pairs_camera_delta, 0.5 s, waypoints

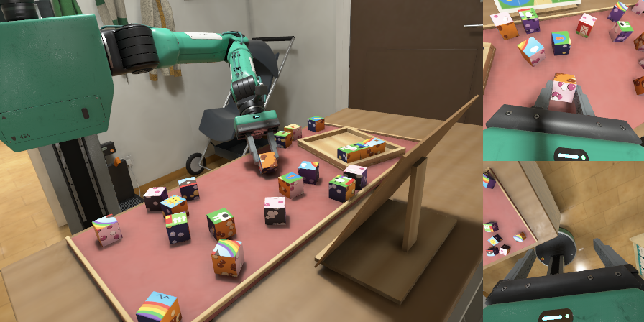R -491 -53 385, 11 91 41, -88 27 -38, 110. L 62 -9 830, 23 89 -38, -97 19 -15, 40. Base. Camera 385, -11 -91 -41

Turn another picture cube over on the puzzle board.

R: position x=-1 y=+0 z=+0 rotation rx=+0.0 ry=+0.1 rz=-0.1 | L: position x=-2 y=+9 z=+27 rotation rx=+0.3 ry=-0.2 rz=+0.3 grip=+15 | base forward=+0 left=+0 turn_left=+0.0
